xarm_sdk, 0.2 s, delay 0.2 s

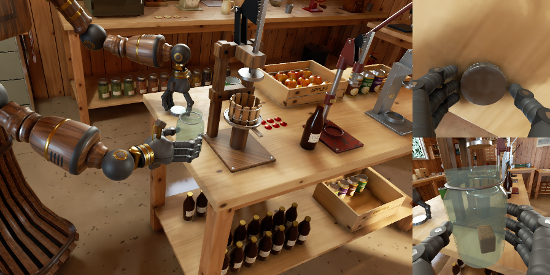R 718 61 159, 42 90 -9, 91 -42 0, 71, tips 0 -49 145, 23 40 146, 0 40 147, -23 39 146. L 542 431 21, 0 0 -100, 98 -22 0, 72, tips 0 50 145, 23 -42 147, 0 -40 146, -23 -40 147. Camera 964 -670 694, -21 80 -56, 94 31 10
right.set_servo_cartesian([718.5, 61.1, 158.6, 178.2, -84.8, 66.8])
right.set_gripper_position(480)
right.move_thumb(0.0, -49.4, 144.7)
right.move_index(23.0, 40.1, 146.4)
right.move_middle(0.0, 39.5, 146.5)
right.move_ring(-23.0, 38.9, 146.4)
left.set_servo_cartesian([542.3, 430.6, 21.2, -179.9, -0.1, 77.4])
left.set_gripper_position(488)
left.move_thumb(0.0, 50.4, 145.1)
left.move_index(23.0, -41.7, 146.9)
left.move_middle(0.0, -39.8, 146.5)
left.move_ring(-23.0, -39.7, 146.7)

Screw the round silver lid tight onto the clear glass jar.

right.set_servo_cartesian([718.8, 60.6, 158.7, 177.6, -85.0, 67.3])
right.set_gripper_position(382)
right.move_thumb(0.0, -18.4, 140.7)
right.move_index(23.0, 23.1, 144.2)
right.move_middle(0.0, 22.5, 144.4)
right.move_ring(-23.0, 20.4, 143.4)
left.set_servo_cartesian([543.9, 429.3, 18.9, -179.9, -0.1, 77.3])
left.set_gripper_position(323)
left.move_thumb(0.0, 49.8, 145.2)
left.move_index(23.0, -24.0, 147.0)
left.move_middle(0.0, -35.7, 146.7)
left.move_ring(-23.0, -27.9, 146.8)
